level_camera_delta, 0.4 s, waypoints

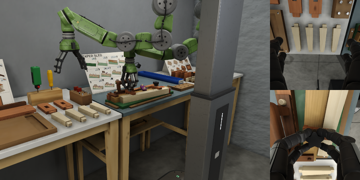R -30 337 1268, 0 100 0, 70 0 -71, 8, tips 19 -13 145, 18 11 144, -18 16 145, -18 -18 145. L -328 192 1069, 0 100 0, 73 0 69, 126, tips 18 74 147, 18 -74 147, -18 -74 147, -18 74 147. Base. Camera 436, 0 27 96, 100 -1 0

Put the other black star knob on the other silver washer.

R499501499500602500492t499507497i500491496m500483493r500518493 L500500500 B500500500
